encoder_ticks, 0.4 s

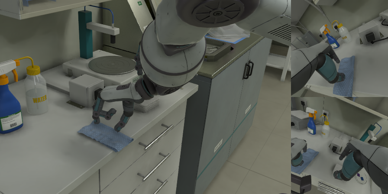R joints 120 20 -96 118 -126 83 -69, 622 156 161, 2 21 -98, 100 -8 0, 31, tips 21 22 154, 22 93 155, 9 54 93. L joints -26 126 19 129 22 -61 123, 655 354 55, 24 9 -97, -91 -34 -26, 28, tips 21 -25 153, 22 -92 154, 8 -54 93. Torso joints 472. Camera 166 1066 594, 40 -79 -46, -88 -48 5
3410,2276,953,3393,609,2993,1267,31,21,22,154,22,93,155,9,54,93,1749,3487,2265,3520,2299,1352,3451,28,21,-25,153,22,-92,154,8,-54,93,472

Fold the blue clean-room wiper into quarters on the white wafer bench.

3409,2275,952,3392,609,2993,1267,31,21,22,153,21,94,155,9,54,93,1769,3334,2161,3605,1948,1317,3441,27,22,-25,153,22,-90,154,8,-54,93,473
